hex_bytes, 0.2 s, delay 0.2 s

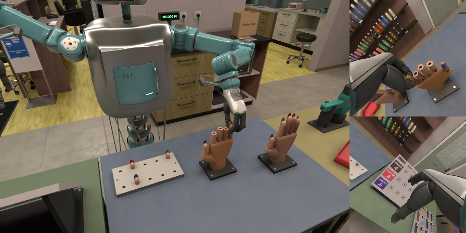R -489 274 527, 0 100 0, 36 0 -93, 96, tips 15 -12 123, 21 106 124, 4 106 125. L 193 441 585, 0 100 -1, -38 1 93, 10, tips 15 -31 124, 21 -57 125, 4 -54 124. Base. Camera 1431, -1 56 83, 100 1 0

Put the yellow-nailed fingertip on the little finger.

8008008008008008000008008008008008008008008008008048007A2800800800D7580181C8038027EF8027FF7E0803800800800
